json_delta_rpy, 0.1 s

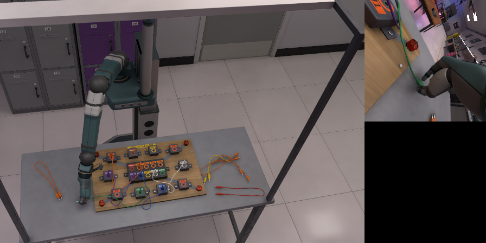R 350 615 18, 34 2 -94, 2 100 2, 8, tips 15 30 124, 15 64 125, 7 43 74. Base. Camera 276 1621 1846, -24 -59 -77, -96 25 10

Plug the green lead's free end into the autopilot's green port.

{"arm": {"position": {"x": 0.0, "y": 0.1, "z": -1.4}, "rotation": {"roll": -0.1, "pitch": 0.0, "yaw": -0.2}, "grip": 0.06}}
